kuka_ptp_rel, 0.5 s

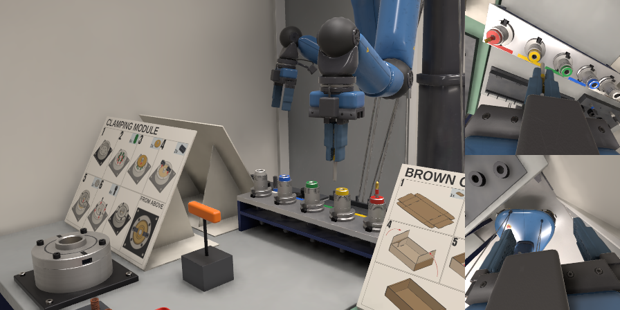R joints -8 -16 136 0 -109 -3, 347 -175 234, 18 3 -98, 20 -98 1, 94. L joints 53 10 105 1 -113 1, 332 538 215, 3 1 -100, 80 -60 2, 7. Torso joints 784. Base. Camera 557 1497 427, -2 -98 -21, -100 3 -5

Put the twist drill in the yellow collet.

R: PTP_REL {A1 -0.13, A2 0.00, A3 0.03, A4 -0.06, A5 -0.02, A6 0.11}
L: PTP_REL {A1 1.79, A2 1.13, A3 -1.66, A4 -0.56, A5 -0.12, A6 -0.55}
L: GRIP(0.0)
